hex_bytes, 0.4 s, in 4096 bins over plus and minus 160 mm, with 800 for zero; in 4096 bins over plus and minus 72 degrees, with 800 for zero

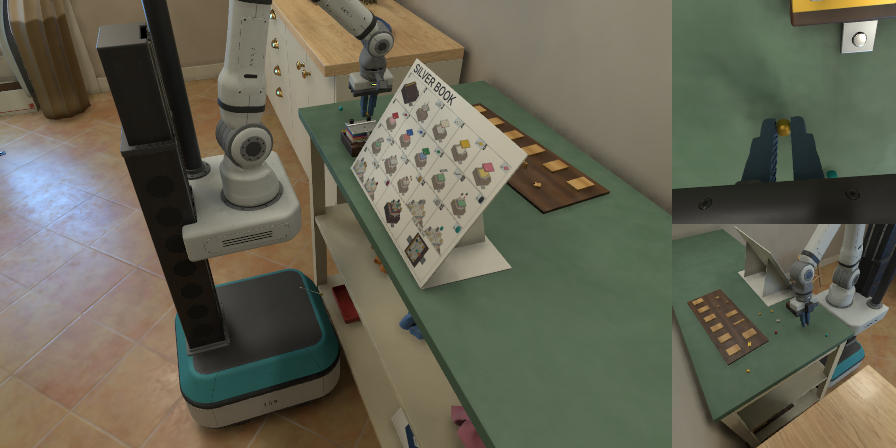R 86 623 1243, -6 98 19, -95 0 -31, 11. Base. Camera 1506, 0 64 77, 100 1 0

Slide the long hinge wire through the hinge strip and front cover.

80A7FE82A800800800FF1800800800
